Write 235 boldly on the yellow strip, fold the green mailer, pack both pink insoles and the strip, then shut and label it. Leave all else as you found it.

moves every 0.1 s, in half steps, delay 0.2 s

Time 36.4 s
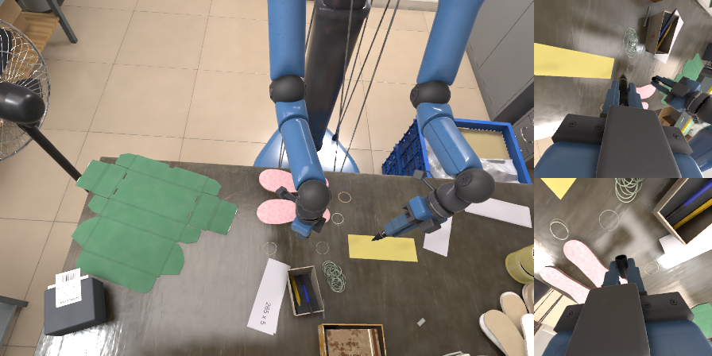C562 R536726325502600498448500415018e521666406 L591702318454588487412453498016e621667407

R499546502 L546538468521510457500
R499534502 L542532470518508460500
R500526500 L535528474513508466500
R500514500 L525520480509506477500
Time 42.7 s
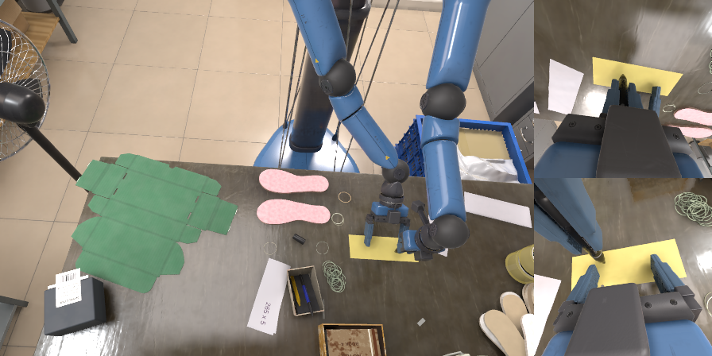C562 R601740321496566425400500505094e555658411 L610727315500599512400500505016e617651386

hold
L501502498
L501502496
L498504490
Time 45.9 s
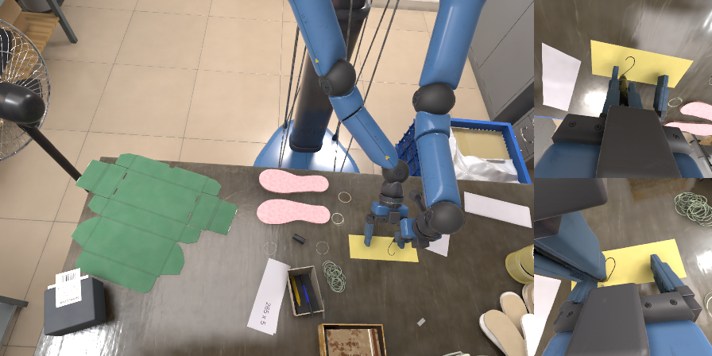C562 R601740321496566425400500505094e555658411 L610728324500599512400500505016e617659395

L487506502
L486506501
L486506501
L486506501
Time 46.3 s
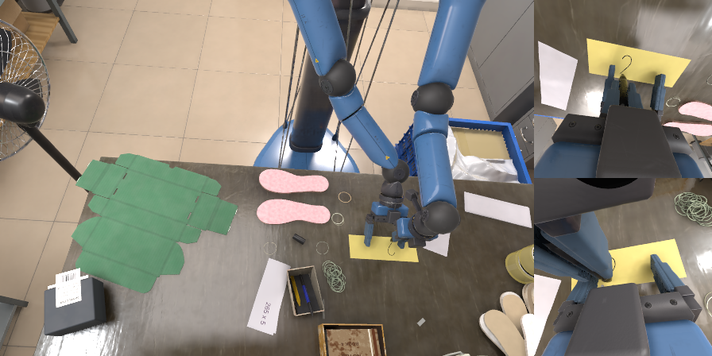C562 R601740321496566425400500505094e555658411 L608728324501599512400501505016e616659395

L489506501
hold
hold
hold
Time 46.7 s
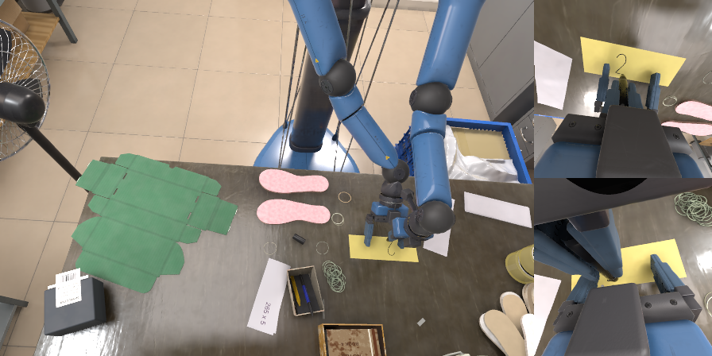C562 R601740321496566425400500505094e555658411 L605728324501599512400501505016e615659395

L499492489
L498486477
L496490462
L494498455
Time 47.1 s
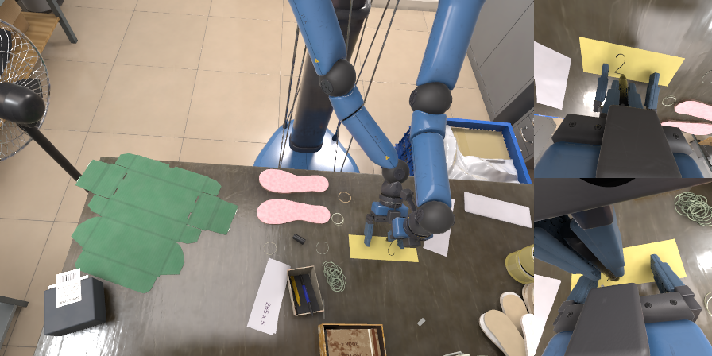C562 R601740321496566425400500505094e555658411 L604727323501599512400500505016e615659395

L494508461
L497518476
L499514489
hold
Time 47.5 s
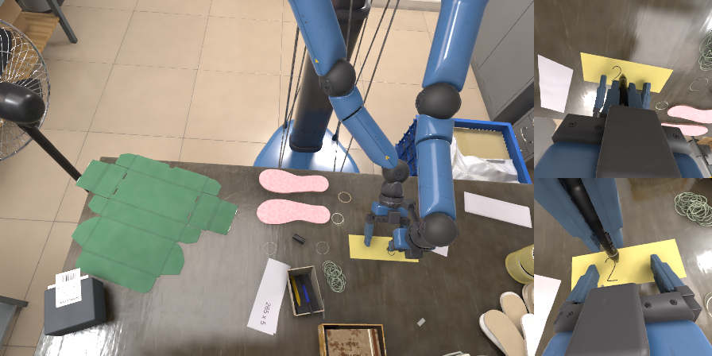C562 R601740321496566425400500505094e555658411 L603727315501599512400500505016e614650385

hold
hold
hold
L500506500
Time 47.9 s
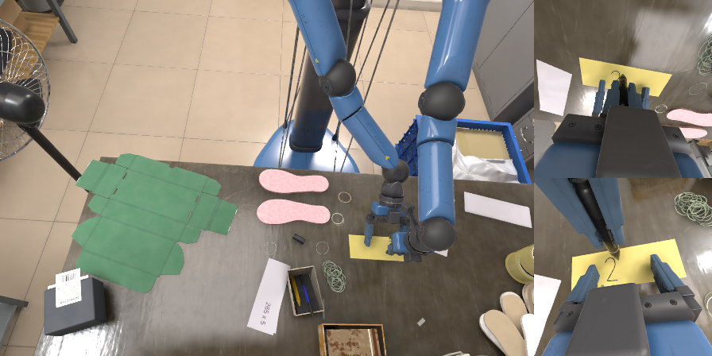C562 R601740321496566425400500505094e555658411 L603728314500599512400500505016e613648383

L498506499
L495506493
L492506491
L489508491
L485508496
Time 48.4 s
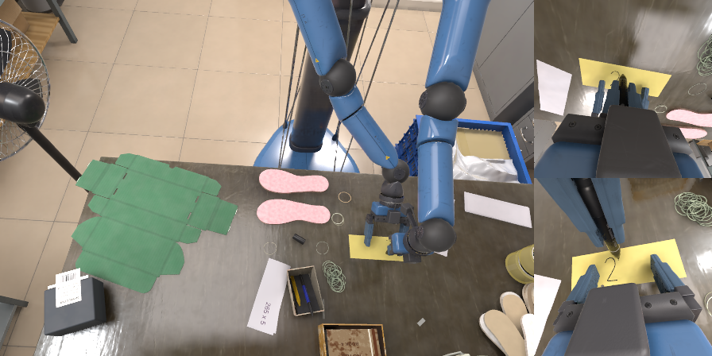C562 R601740321496566425400500505094e555658411 L602728314501599513400500505016e613647382

L484508500
L486508504
L487506510
L490506512
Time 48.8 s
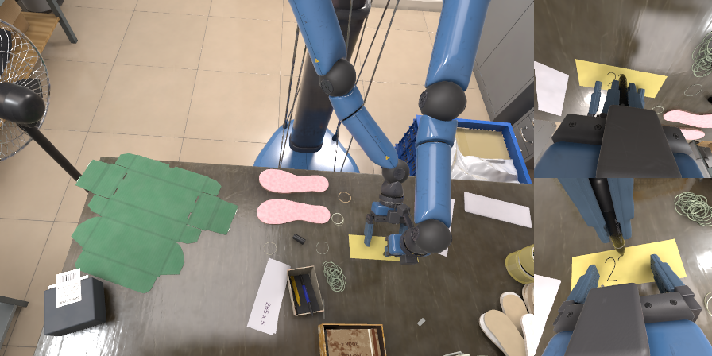C562 R601740321496566425400500505094e555658411 L600728313501599512400501505016e611645380

L494506513
L500506516
L504506517
L507506514
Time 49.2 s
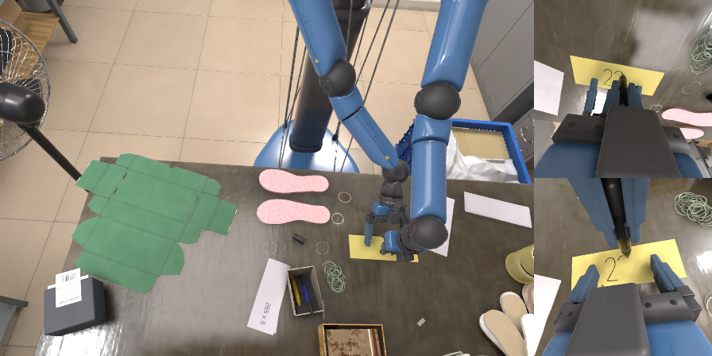C562 R601740321496566425400500505094e555658411 L598728315501599511400500505016e611648384

L511506512
L513506509
L516506506
L513506503
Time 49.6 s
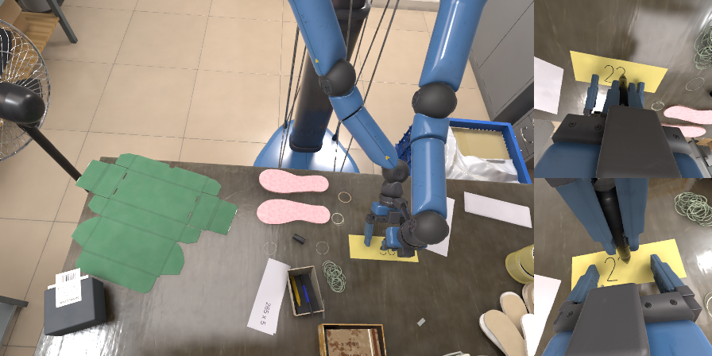C562 R601740321496566425400500505094e555658411 L599728317500599511400499505016e612652387

L509508502
L502508501
L496506502
L492506504
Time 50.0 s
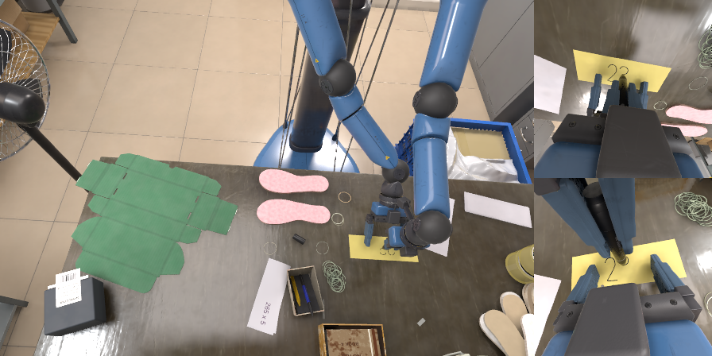C562 R601740321496566425400500505094e555658411 L601728318500599512400499505016e613653388

L489506507502500501500
L489506509
L490506512
L494504513
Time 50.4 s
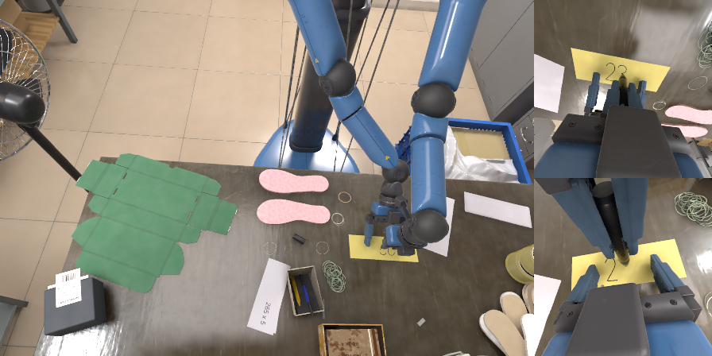C562 R601740321496566425400500505094e555658411 L599728319501599512400500505016e612653388

L498504514
L501504514
L504504514
L508506512
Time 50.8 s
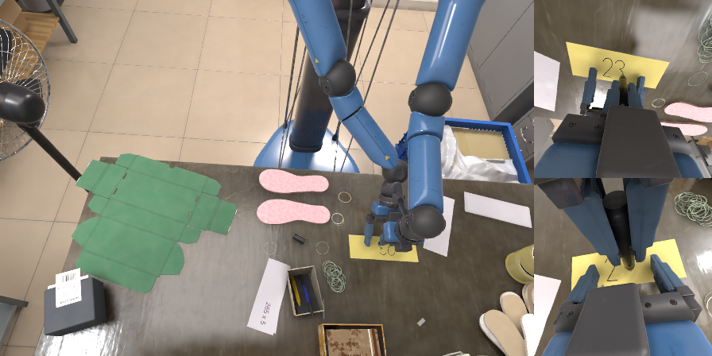C562 R601740321496566425400500505094e555658411 L598728321500599512400500505016e612656391

L512506510
L515506507
L516506506
L517506501
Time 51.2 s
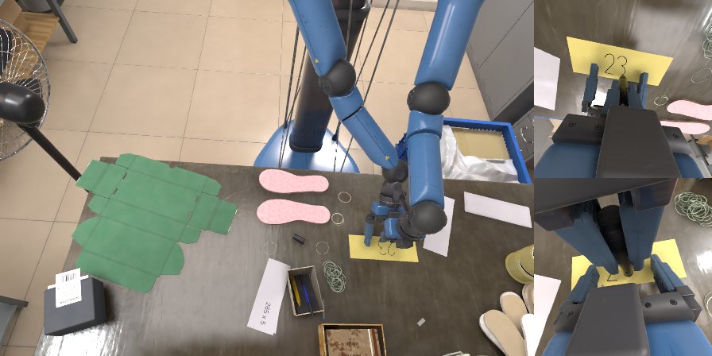C562 R601740321496566425400500505094e555658411 L599728324499599512400499505016e613658394

L515506497
L514506493
L512508489
L509508489
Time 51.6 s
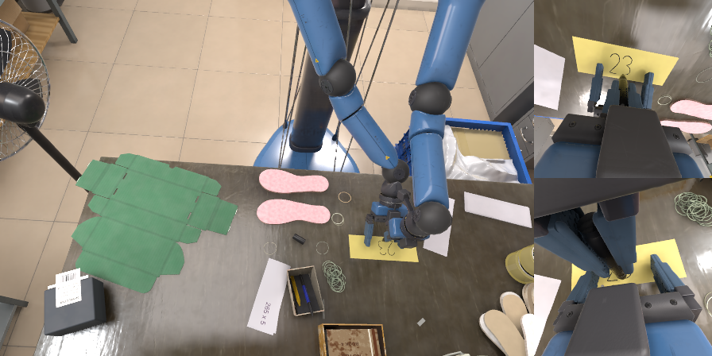C562 R601740321496566425400500505094e555658411 L602728324499599512400499505016e614659394

hold
hold
L504508498
hold
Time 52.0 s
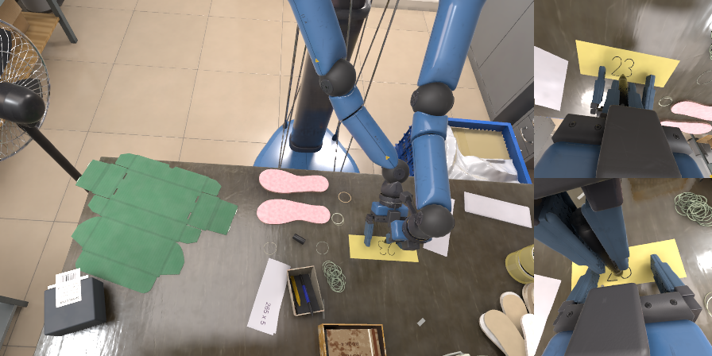C562 R601740321496566425400500505094e555658411 L603728322500599513400499505016e614657393

L500498494
L495490490500500497500
L484488481
L470494474498500499500
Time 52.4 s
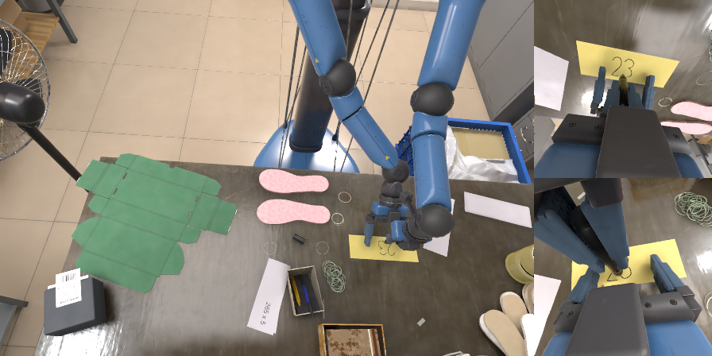C562 R601740321496566425400500505094e555658411 L603727322500599512400499505016e614657393

L461498469
L459500465
L465506470
L477516481
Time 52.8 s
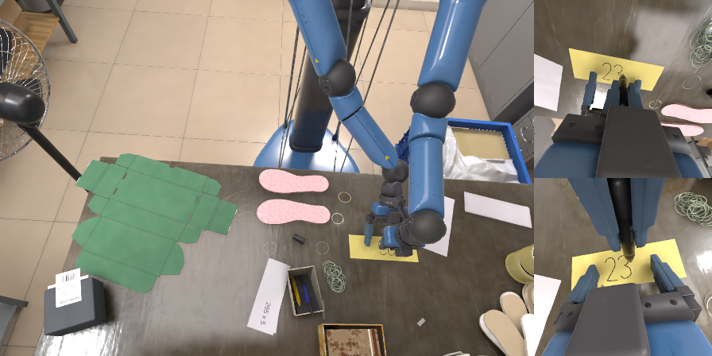C562 R601740321496566425400500505094e555658411 L596726316501599512400501505016e611652387

L489516491
hold
hold
hold
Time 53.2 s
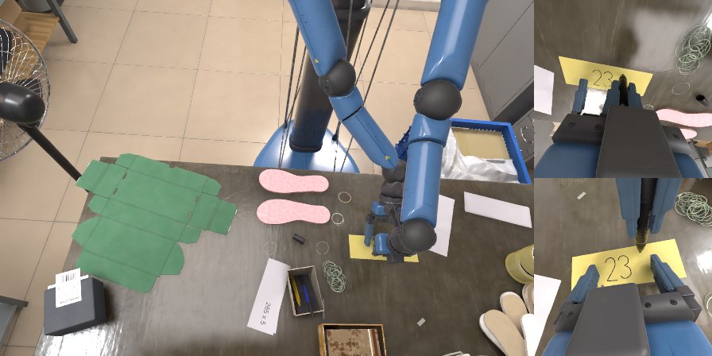C562 R601740321496566425400500505094e555658411 L592728313502599512400501505016e607643379

hold
L501506498
L504506498
L510506498
L515506497
L517506499
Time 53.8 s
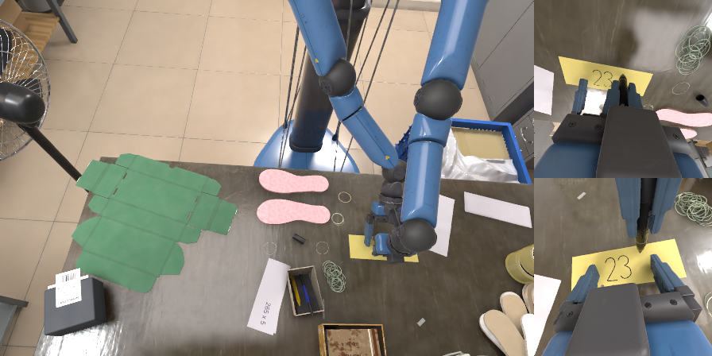C562 R601740321496566425400500505094e555658411 L592728313501599512400501505016e607642379

L517506499
L516506500
L513506500
L506506502
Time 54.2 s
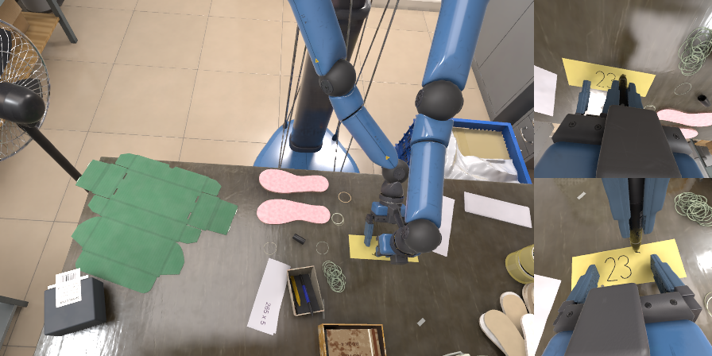C562 R601740321496566425400500505094e555658411 L594728313500599511400500505016e609643379

L505506507
L504506511
L504506514
L504506517
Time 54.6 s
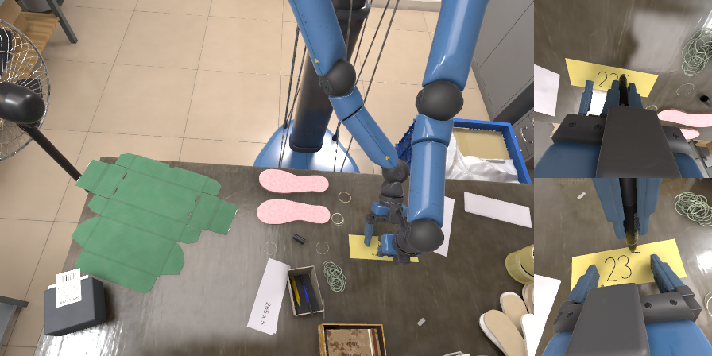C562 R601740321496566425400500505094e555658411 L595728313501599511400500505016e609645381

L505506515
L505506515
L504506514
L504506514
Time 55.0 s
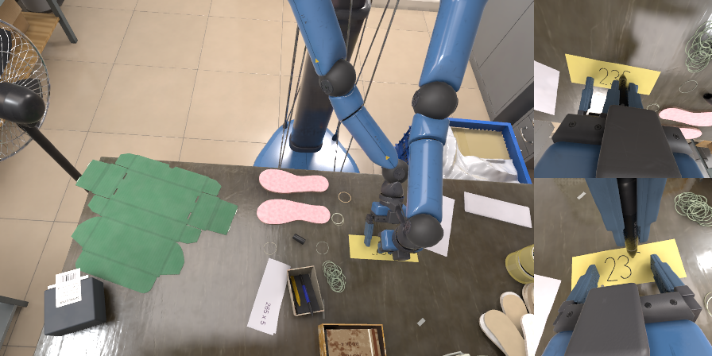C562 R601740321496566425400500505094e555658411 L596728316501599511400500505016e610649385

L502504510
hold
L497504497
L492506494
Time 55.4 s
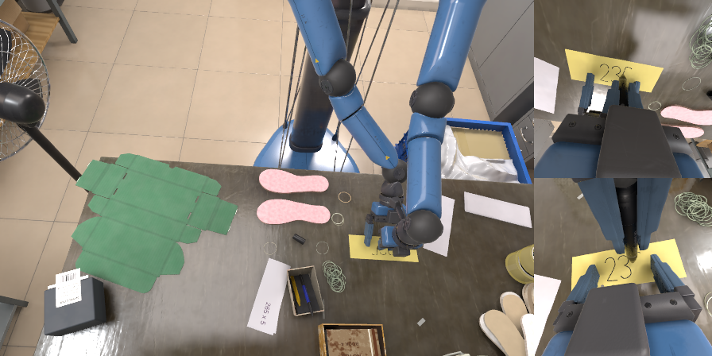C562 R601740321496566425400500505094e555658411 L596728318501599511400500505016e611652388

L490506494
L487506497
L486506501
L488506505
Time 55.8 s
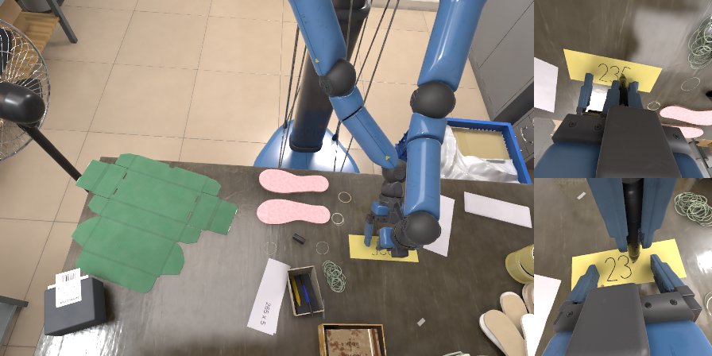C562 R601740321496566425400500505094e555658411 L595728317502599512400501505016e610650386

L489506509
L492506512
L494506513
L496506515
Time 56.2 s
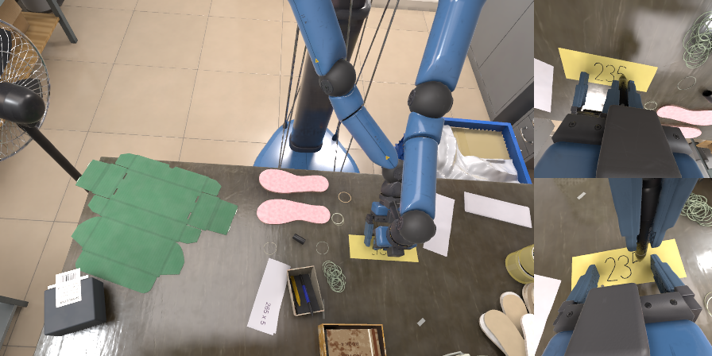C562 R601740321496566425400500505094e555658411 L593728318502599511400501505016e609651387

L499504517
L501504517
L505504512
L508504512
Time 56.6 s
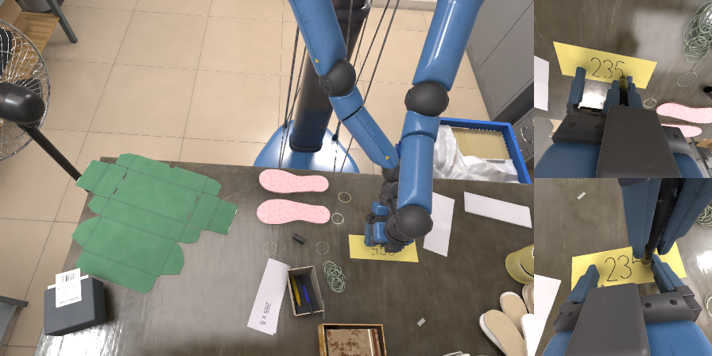C562 R601740321496566425400500505094e555658411 L591728321501599511400501505016e609654390

L511506512
L513506509
L515506507
L516506503
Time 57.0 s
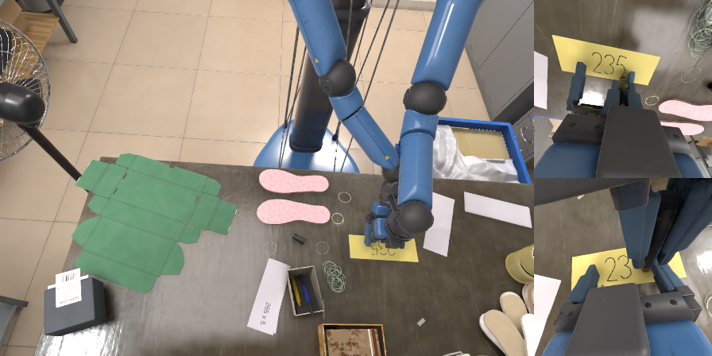C562 R601740321496566425400500505094e555658411 L592728323501599511400500505016e610657394

L516506500
L517506496
L515506492
L512506489
